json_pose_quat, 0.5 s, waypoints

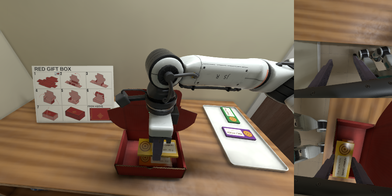R 351 -69 122, 0 0 -100, 98 -18 0, 55. L 298 379 171, 0 0 -100, 0 -100 0, 70. Base. Camera 157 -12 451, 81 -11 -57, -14 -99 0
{"right": {"position": [0.351, -0.069, 0.122], "rotation": [0.001, 0.769, 0.639, 0.001], "gripper": 0.055}, "left": {"position": [0.298, 0.379, 0.171], "rotation": [0.000, 1.000, 0.000, 0.000], "gripper": 0.070}, "base": [0.000, 0.000, 0.000]}

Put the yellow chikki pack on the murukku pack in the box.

{"right": {"position": [0.365, -0.073, 0.070], "gripper": 0.049}}
